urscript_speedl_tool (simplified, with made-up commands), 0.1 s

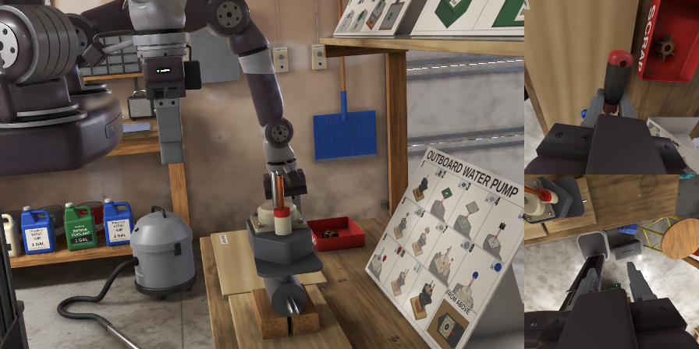R -130 148 806, 0 100 1, 14 1 -99, 55. L 34 445 1363, 7 100 3, 100 -7 3, 29. Base. Camera 533, -2 23 97, 100 7 0

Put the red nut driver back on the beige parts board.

right: speedl(in_tool([0.000, 0.000, 0.000, 0.00, 0.00, 0.00]), a=5)
right: rq_move(107)
left: speedl(in_tool([0.017, -0.005, 0.050, 0.23, -0.01, -0.30]), a=5)
left: rq_move(202)
set_base([0.000, 0.000, 0.00])
